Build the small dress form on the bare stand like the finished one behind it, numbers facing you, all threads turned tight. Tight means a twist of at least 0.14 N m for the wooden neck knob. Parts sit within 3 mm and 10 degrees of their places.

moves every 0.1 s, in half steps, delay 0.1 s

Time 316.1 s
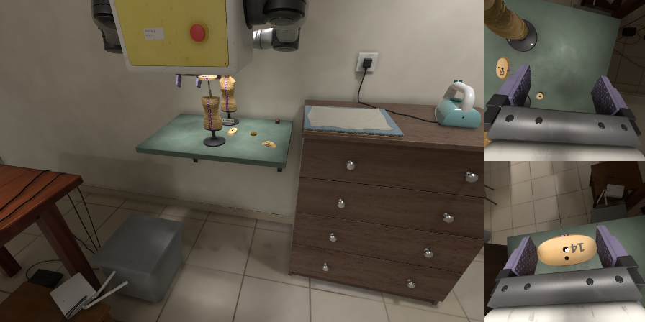C531 R461551514481564426403500525088e542516509 L432570550487586450403500525094e369515531

R500516500
R500518500
R500518500
R500518500
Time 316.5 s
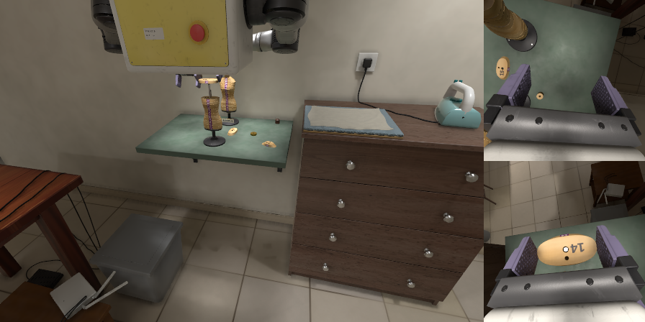C531 R461554514481564426403500525088e541517509 L432570549487586450403500525094e369515531

R500516500
R500510500
hold
hold
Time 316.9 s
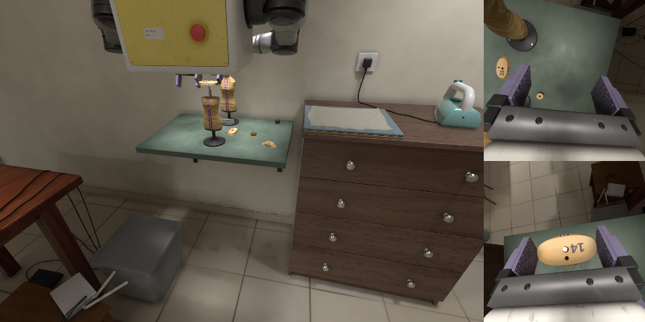C531 R461556514481564425403501525088e541519509 L432569550487586451403500525094e369514531

R502504502502502500500
R504502504
R502504502
R500506500
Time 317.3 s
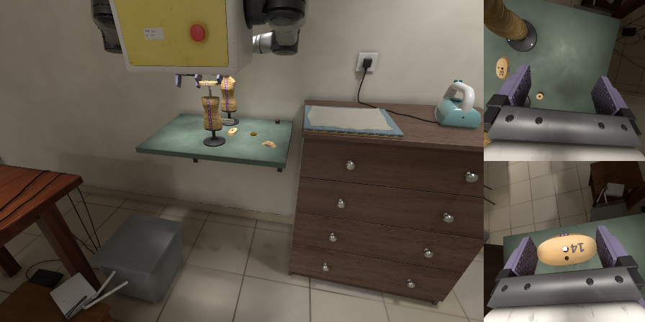C531 R461556514480564426403500526088e541519509 L431570549487586450403500525094e369515531

hold
hold
hold
R500504498
R498502494
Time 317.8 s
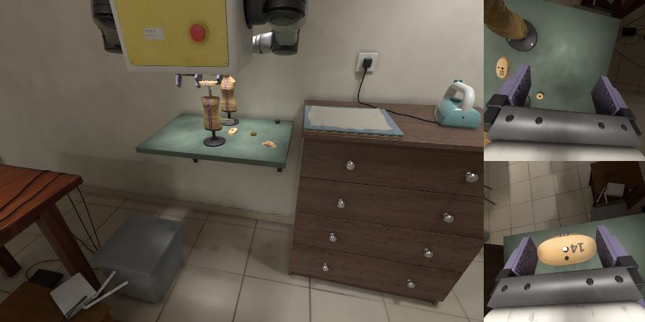C531 R461556515480564426403500526088e541519508 L432570550487586451403500525094e369515531

R498504496
R500506500
hold
hold
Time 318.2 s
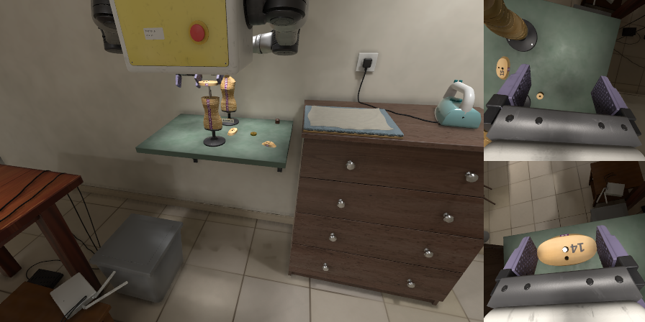C531 R461556514480564426403500526088e541519508 L432570549487586450403500525094e369515531

R500504504
R500502506
R500504504
R500506500
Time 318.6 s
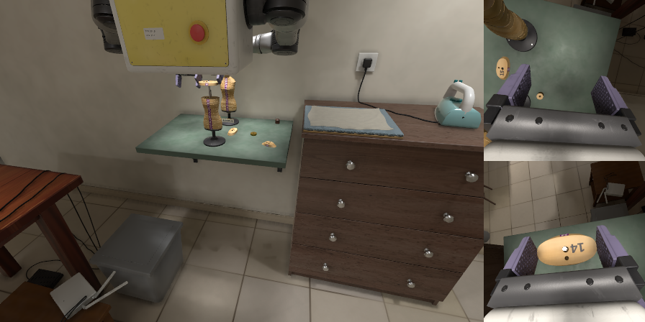C531 R461556515480564426403501526088e541519509 L432570549487586450403500525094e369515531

hold
hold
R500504496502498500500
R500502494
R500504496
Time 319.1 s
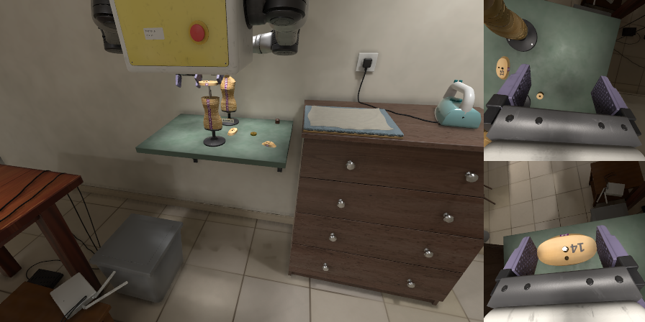C531 R461556514481565426403500525088e541519509 L432570550487586451403500525094e369515531

R500506500
hold
hold
R502502502500500500500
R502498500
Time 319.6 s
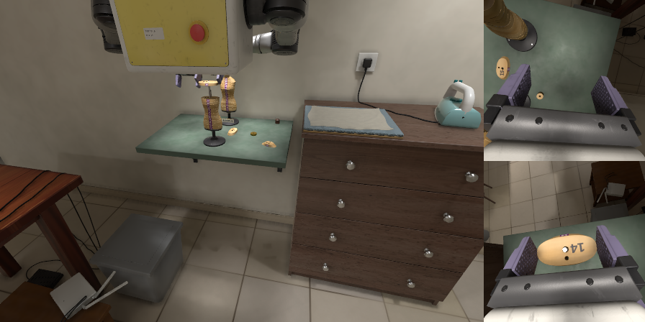C531 R461556514481564426403500525088e541519509 L432570550487586451403500525094e369515531

R502500500
hold
R500502502
hold
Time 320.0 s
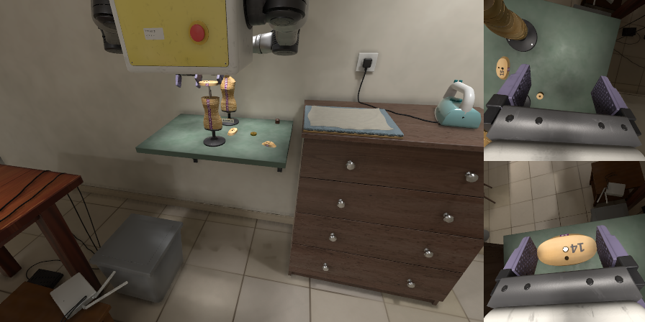C531 R461556514481564426403500525088e541519508 L432570549487586450403500525094e369515531

R498504500
hold
R500502500
hold
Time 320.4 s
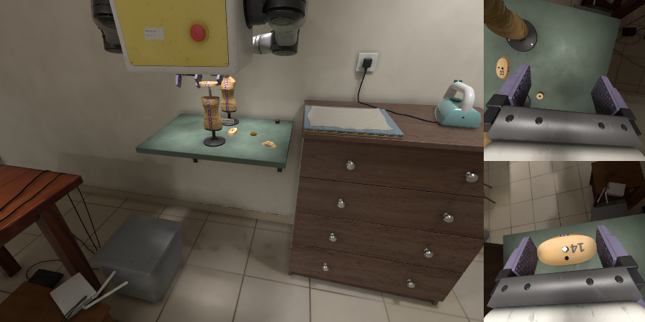C531 R461557514481564426403500525088e541519508 L432569550487586451403500525094e369515531

hold
R500520500
R500540500
R500550500
R500548500e494518494
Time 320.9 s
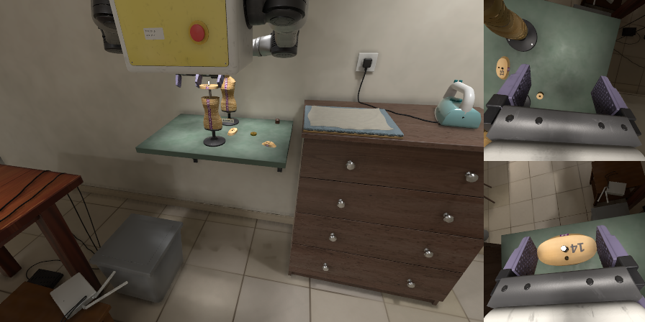C531 R461561514481564426403500525088e540521508 L432570550487586450403500525094e369515531

R500540500e494512496
R500528500500500500510
R500516500
hold
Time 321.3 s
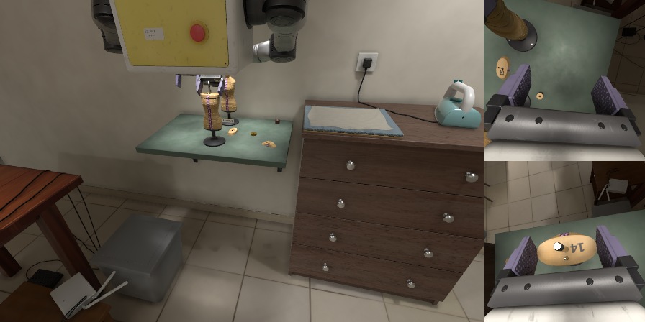C531 R461570514481564426403500525088e538525507 L432569549487586451403500525094e369515531

hold
hold
hold
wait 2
R506490524500504500500
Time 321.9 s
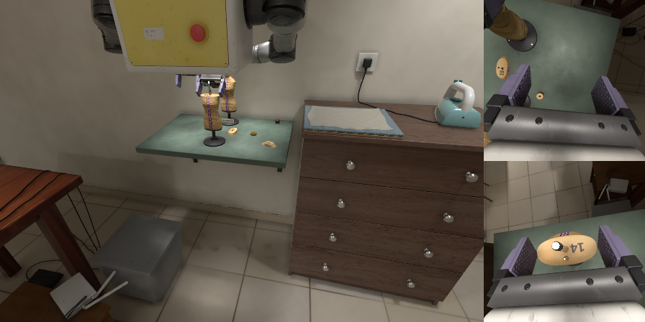C531 R461570514481564426403500525094e538525507 L432570550487586450403500525094e369515531

R518478546500508500500
R538470550502518500500
R560470538504530500500
R584474514504536498500
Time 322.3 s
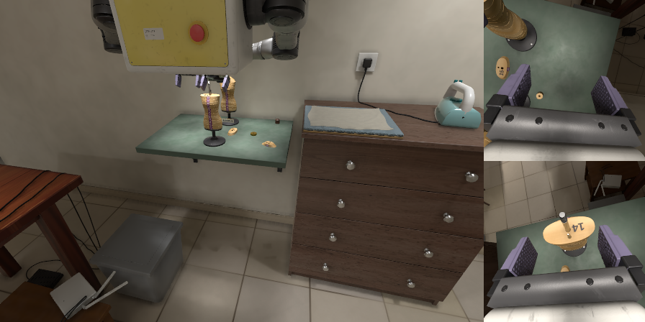C531 R467566523474565429406500535094e541522507 L431569550487586451403500525094e369515531

R596476493502536498500e626484463 L504504498500500500494
R600480479502536498500e630484449 L518516496502502500500
R598482473502534498500e624486437 L538528494506502498500
R588486472502530500500e604488437 L562534490514500496500
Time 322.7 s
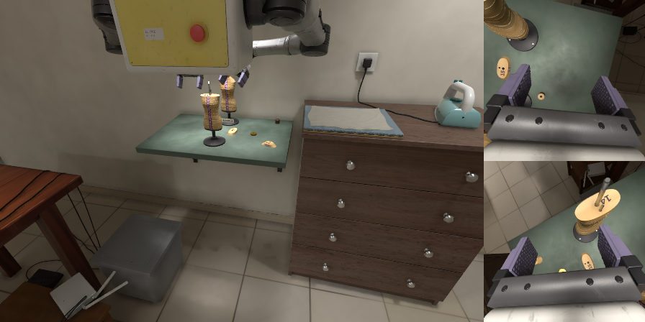C531 R487561521457567440419500559094e567519499 L434572549487587452403500525094e370515531

R572490476500524500500 L580532488522500494500
R550494484500516500500 L592516483522502494494
R532496490500510500500 L596498479518506496500
R514498496 L598496479512510496494
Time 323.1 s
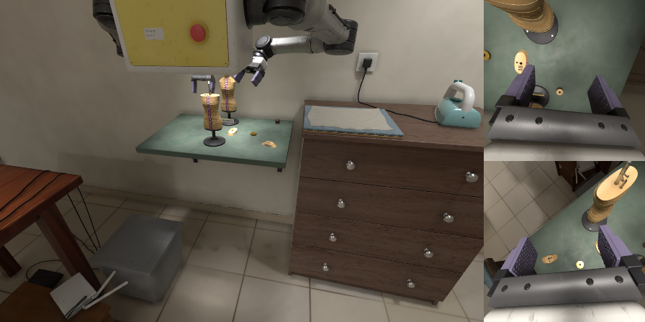C531 R501559516448568449430499571094e585517486 L452577545490593464404500527082e379520534

L598508479506514496500
R500500500 L590532480504518498494
L578554482502522500500
L562576488498522500494
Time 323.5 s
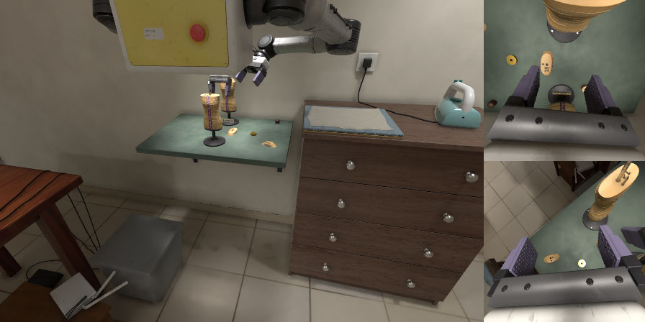C531 R503558516447568449431500572094e587517485 L472581541488595470407500538070e397523537

L544588494496520502500
L526594502494516502496
L514594510494512504500
L508582514492504506500
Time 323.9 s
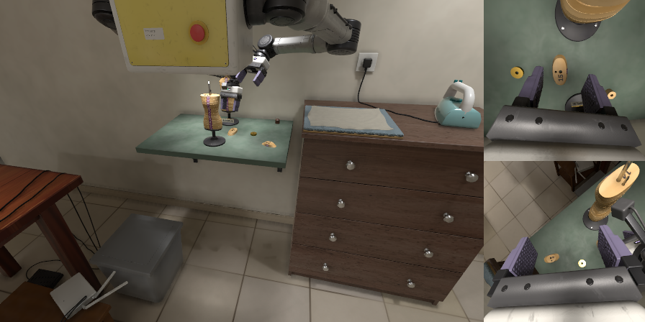C531 R503558516447568449430500572094e587517485 L481600540482593469414500550060e413532535

L508566512492500504500
L504546506494500502500
L502530502
L500514502500500502500
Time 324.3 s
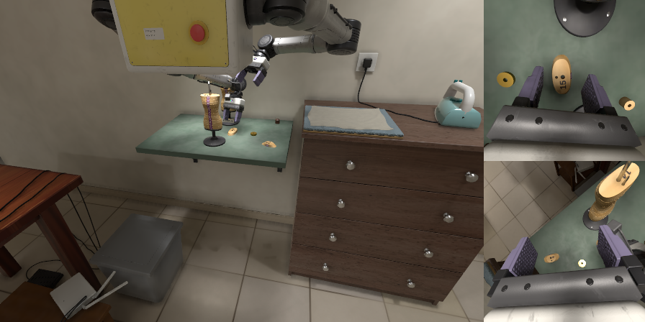C531 R503558516447568449430500572094e587517485 L483613542479591464414501551060e423538530

L500504500
L500500500500500500500
L500500500
L500504500
L498520496
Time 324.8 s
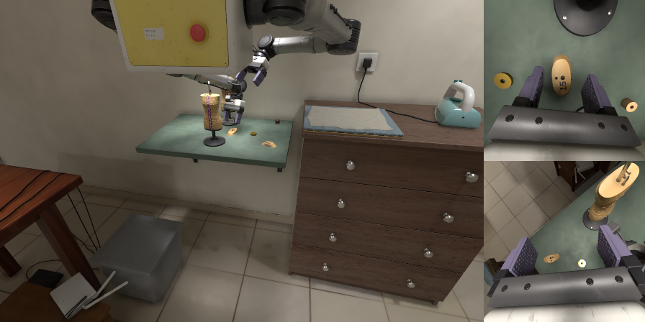C531 R503558516447568449430500572094e587517485 L483614542478591464414500551060e424539529

L494540492500502500500
L494550492
L498550498
L500538500
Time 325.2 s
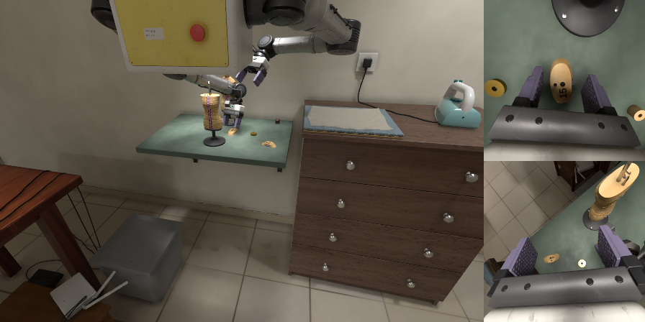C531 R503558516447568449430500572094e587517485 L482622541478590464415500552060e426542527

L500524500
L500512500
hold
hold
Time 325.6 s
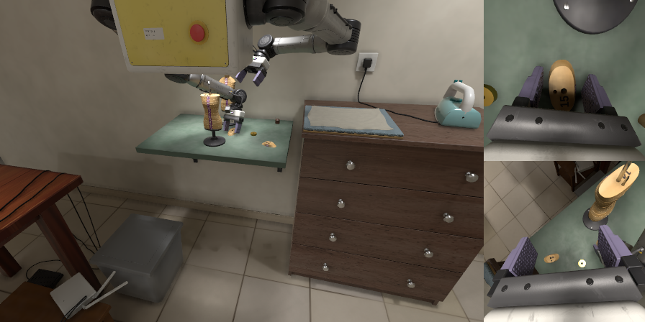C531 R503558516447568449430500572094e587517485 L482627541478591464415500552060e430544524

L500502500500500500497
L500502500500500500496
hold
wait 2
L500502500500500500497
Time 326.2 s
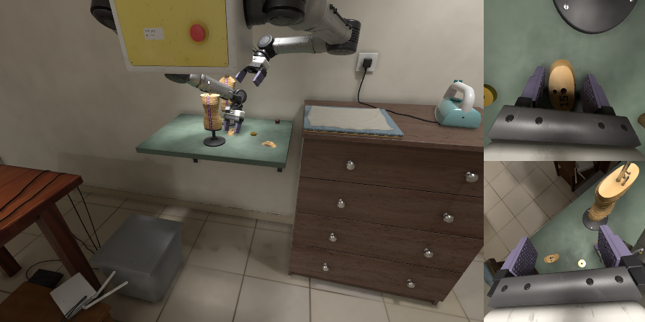C531 R503558516447568449430500572094e587517485 L482627541478591464415500552055e430544524

hold
L500502500500500500497
hold
L500502500500500500497
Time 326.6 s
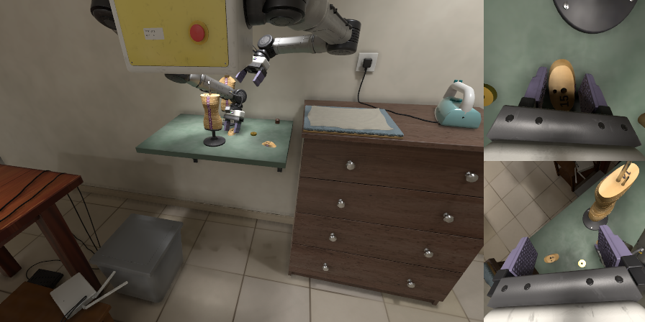C531 R503558516447568449430500572094e587517485 L482627541478591464415500552050e430544524

hold
L500502500500500500497
hold
L500502498500500500497
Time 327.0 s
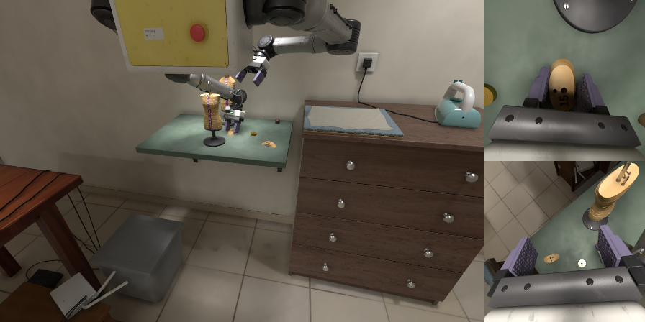C531 R503558516447568449430500572094e587517485 L482627541478591464415500552044e430544524

hold
hold
L498502498500500500497
hold
L498502498500500500496
L498502498500500500508
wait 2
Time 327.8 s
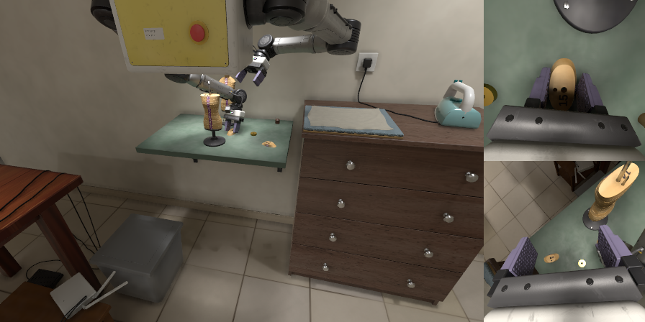C531 R503558516447568449430500572094e587517485 L482627541478591464415500552042e429544524

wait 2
L502478496500498500500
L504450490500496500500
L506420486502492498500
L506404482502484498500
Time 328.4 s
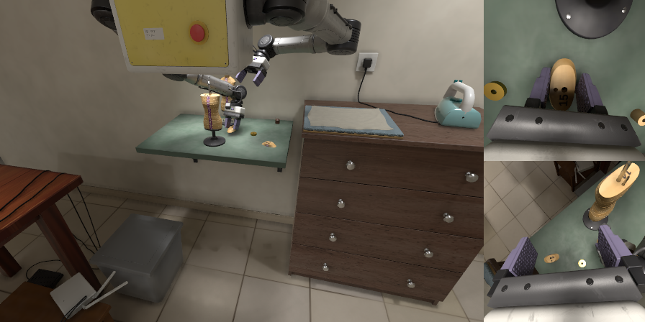C531 R503558516447568449430500572094e587517485 L482620539479591464414500550041e426542527

L496396484504476498500
L484396494504470498500
L468402508504464498500
L456412516502462498500
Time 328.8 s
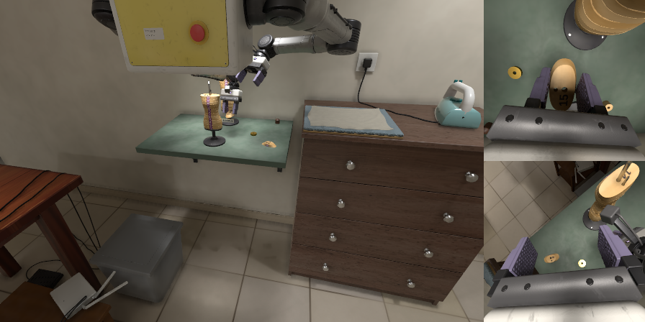C531 R503558516447568449430500572094e587517485 L481598537487593465406500533041e412534533

L448422516500462500500
L450430512500462500500
L460438510500462500500
L470442508498462500500
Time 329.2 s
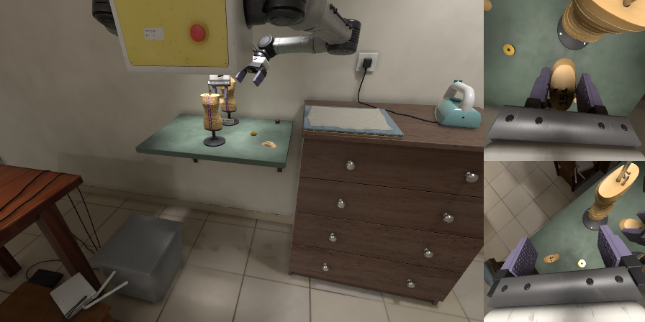C531 R503558516447568449430500572094e587517485 L470581540499593464400500505041e395526536

L482442508498464500500
L490444506498464500500
L494446502498462500500
L496448498498462500500
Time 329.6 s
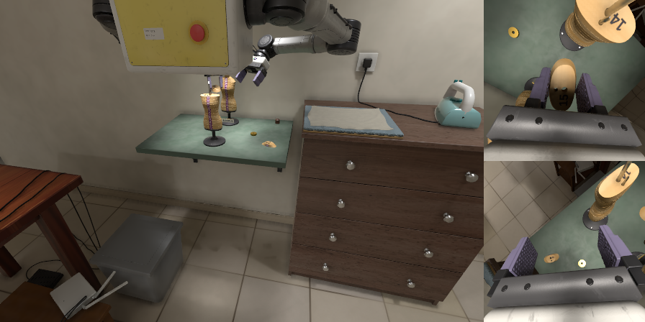C531 R503558516447568449430500572094e587517485 L466569542509593464403500477041e385521535

L498448492498462498500
L500450486498462498500
L500452476496462498500
L502456468496464498500
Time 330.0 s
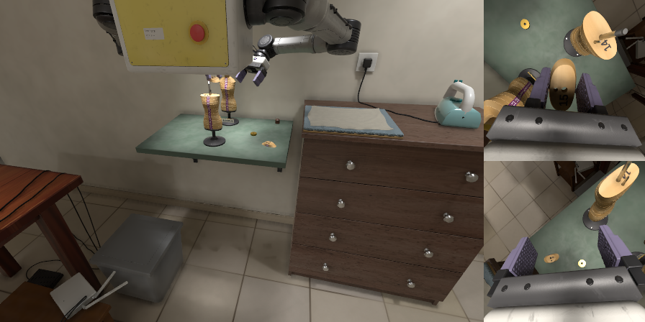C531 R503558516447568449430500572094e587517485 L466558539520592467414501450041e379518534

L500462464498464500500
L500470460498462498500
L500478456498462498500
L500484454498464498500
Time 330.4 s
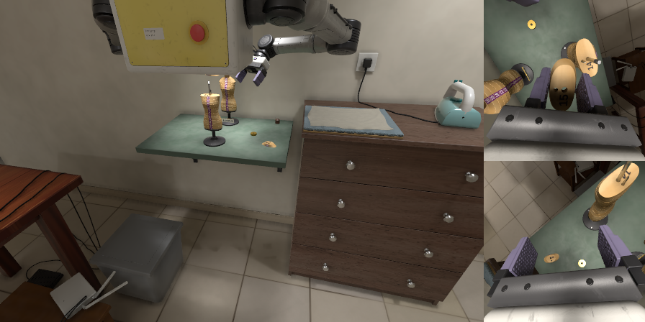C531 R503558516447568449430500572094e587517485 L466550531530591473431501428041e373516533

L498492456498464498500
L498500456498464498500
L498508460498468498500
L498512466498474500500
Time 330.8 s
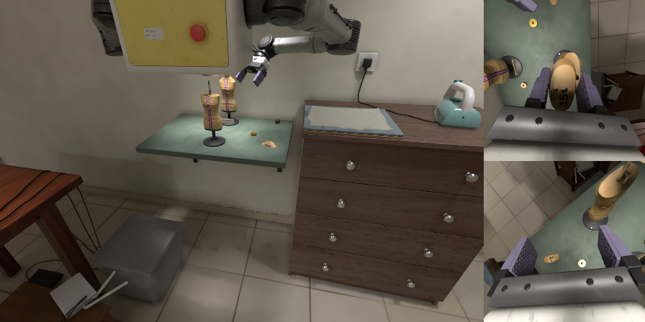C531 R503558516447568449430500572094e587517485 L466549521537591481453501412041e368517530

L498514474498482500500
L498514480500488500500
L500510490
hold
